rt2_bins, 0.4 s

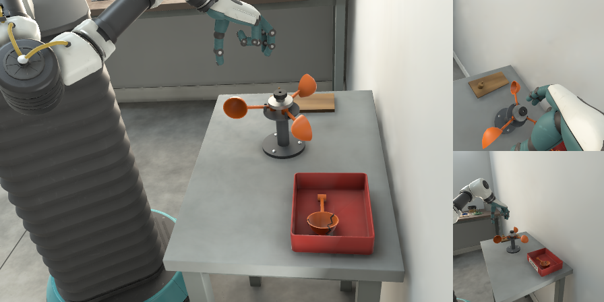R 409 -364 239, 0 0 -100, 99 -12 0, 84, tips 15 -3 125, 24 96 126, 7 96 126, -10 40 66, -21 39 60. Base. Camera 112 -1187 635, 22 78 -59, 93 -35 -13

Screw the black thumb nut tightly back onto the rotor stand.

0 129 128 127 128 128 128 32 128 128 128 128 128 128 128 128 128 128 128 128 128 128 128 128 128 128
